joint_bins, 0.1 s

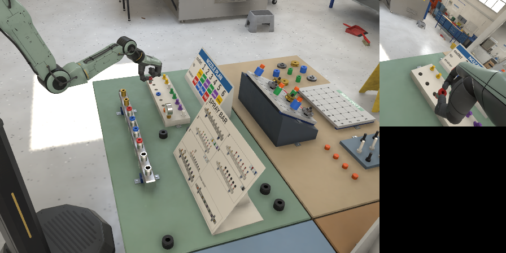R joints 5 11 92 -1 -63 3, 668 -39 100, 5 0 -100, 99 -13 5, 7, tips 22 37 128, 24 73 130, 8 54 76, -14 52 68. Torso joints 823. Base. Camera -339 -1176 977, 60 52 -61, 67 -74 3

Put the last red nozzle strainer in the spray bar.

137 121 139 134 123 119 0 128 128 128 128 128 128 128 128 128 128 128 128 128 128 128 128
